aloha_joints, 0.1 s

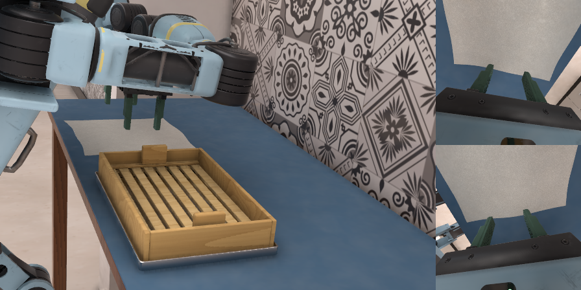R joints 112 1 -87 107 86 -95 13, 338 72 62, -6 -1 -100, 100 4 -6, 58. L joints 103 70 -76 140 87 -94 -19, 335 279 63, -5 0 -100, -100 -4 5, 59. Torso joints 362. Base. Camera 4 -1158 453, 37 87 -32, 93 -36 9
[1.802, 1.226, -1.335, 2.442, 1.524, -1.636, -0.323, 0.53, 1.951, 0.023, -1.517, 1.872, 1.500, -1.655, 0.233, 0.53, 0.362, 0.000, 0.000, 0.000]

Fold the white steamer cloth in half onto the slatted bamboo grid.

[1.721, 1.254, -1.376, 2.465, 1.384, -1.561, -0.319, 0.53, 1.915, 0.011, -1.580, 1.874, 1.402, -1.616, 0.241, 0.53, 0.362, 0.000, 0.000, 0.000]
